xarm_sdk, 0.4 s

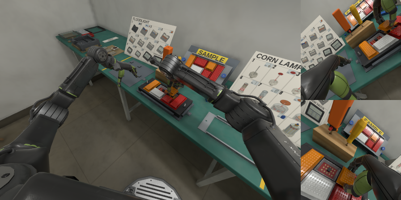R 587 -4 73, 0 5 -100, 85 -53 -3, 39, tips 15 20 124, 24 74 125, 7 74 125, -10 43 56, -22 41 51. L 599 257 82, 3 -4 -100, -85 53 -5, 96, tips 15 16 121, 21 -105 124, 4 -110 123, -13 -110 120, -27 -103 103. Base. Head 12 48. Camera 101 18 508, 65 14 -75, 21 -98 0
right.set_servo_cartesian([587.2, -3.9, 73.3, -178.2, -2.5, 58.1])
right.set_gripper_position(345)
right.move_thumb(14.9, 19.7, 124.3)
right.move_index(23.6, 73.7, 125.4)
right.move_middle(6.8, 73.7, 125.2)
right.move_ring(-9.9, 43.0, 56.1)
right.move_little(-21.7, 41.4, 50.7)
left.set_servo_cartesian([599.2, 257.5, 82.0, -177.1, -1.2, -122.2])
left.set_gripper_position(850)
left.move_thumb(15.3, 15.7, 120.8)
left.move_index(20.8, -105.4, 124.2)
left.move_middle(4.4, -109.9, 123.5)
left.move_ring(-12.6, -110.4, 119.5)
left.move_little(-27.1, -102.5, 103.1)
base.move(0.0, 0.0, 0.0)
head.move(12.1, 48.1)

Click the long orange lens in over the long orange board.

right.set_servo_cartesian([585.6, -6.6, 63.1, -178.9, -3.1, 58.7])
right.set_gripper_position(213)
right.move_thumb(16.4, 36.7, 121.1)
right.move_index(22.4, 65.1, 123.3)
right.move_middle(6.4, 65.6, 123.1)
right.move_ring(-10.0, 43.2, 56.1)
right.move_little(-21.0, 40.6, 51.4)
left.set_servo_cartesian([599.2, 257.4, 82.1, -177.1, -1.2, -122.2])
left.move_thumb(15.3, 15.8, 120.7)
left.move_index(21.4, -109.9, 122.4)
left.move_middle(4.4, -110.0, 123.4)
left.move_ring(-12.5, -110.6, 119.4)
left.move_little(-27.8, -105.3, 101.5)
base.move(0.0, 0.1, 0.0)
